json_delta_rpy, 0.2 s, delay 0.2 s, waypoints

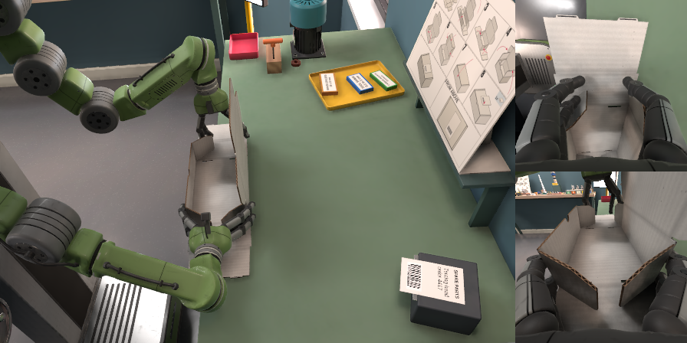R 492 -40 849, -1 97 -26, 100 1 0, 126, tips 19 -75 144, 18 91 136, -18 90 137, -18 -74 146. L 491 233 862, 9 -9 -99, 100 5 9, 55, tips 18 40 151, 18 -32 150, -18 -42 153, -18 76 145. Base. Camera 653 -667 1633, -5 69 -72, 100 -1 -8

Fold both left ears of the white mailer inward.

{"right": {"position": {"x": -2.0, "y": 0.2, "z": -4.7}, "rotation": {"roll": 0.1, "pitch": -0.1, "yaw": 0.2}, "grip": 0.99, "thumb": {"thumb_x": 0.0, "thumb_y": 0.1, "thumb_z": 0.1}, "index": {"index_x": 0.0, "index_y": -10.3, "index_z": 5.9}, "middle": {"middle_x": 0.0, "middle_y": -8.8, "middle_z": 4.4}, "ring": {"ring_x": 0.0, "ring_y": 19.3, "ring_z": 4.9}}, "left": {"position": {"x": -1.5, "y": 0.3, "z": -0.7}, "rotation": {"roll": 0.2, "pitch": 0.9, "yaw": 0.0}, "grip": 0.12, "thumb": {"thumb_x": 0.0, "thumb_y": -26.5, "thumb_z": -8.0}, "index": {"index_x": 0.0, "index_y": 22.5, "index_z": -8.0}, "middle": {"middle_x": 0.0, "middle_y": -10.0, "middle_z": -3.0}, "ring": {"ring_x": 0.0, "ring_y": -13.5, "ring_z": 4.0}}, "base": {"forward": 0.0, "left": -0.1, "turn_left": 0.0}}
